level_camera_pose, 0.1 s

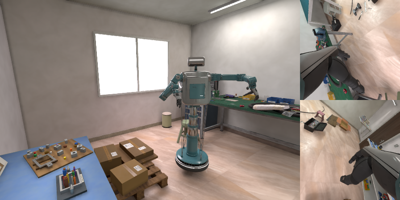R 297 369 1524, 0 100 0, 13 0 -99, 33, tips 15 13 125, 15 80 125, 6 44 75. L 1105 310 1615, -13 75 65, -84 -43 33, 96, tips 15 12 123, 21 -106 124, 4 -106 125. Base. Camera 606, 0 19 98, 100 2 0
R574592631500600500513500401033t500500500i500500500m500500500 L776578654487575565416457533096t500500500i500500500m500500500 B500500500

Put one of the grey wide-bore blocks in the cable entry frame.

B513500493
